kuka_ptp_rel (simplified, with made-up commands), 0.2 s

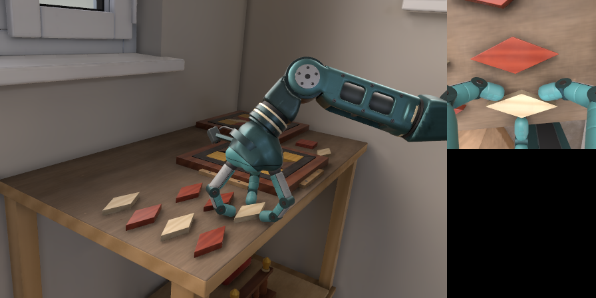R joints -53 -12 115 20 -68 150, 225 251 0, 0 0 -100, -14 -99 0, 48, tips 0 -33 136, 28 16 137, -28 16 136. Torso joints 732. Base. Camera -275 598 308, 83 -47 -30, -47 -88 8

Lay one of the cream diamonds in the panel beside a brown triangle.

PTP_REL {A1 -0.03, A2 -0.06, A3 -0.06, A4 0.00, A5 0.13, A6 -0.02}
GRIP(48.0)
SET_thumb({thumb_x 0.0, thumb_y 1.5, thumb_z 0.0})
SET_index({index_x -1.1, index_y -0.4, index_z 0.0})
SET_middle({middle_x 1.0, middle_y -0.6, middle_z 0.0})
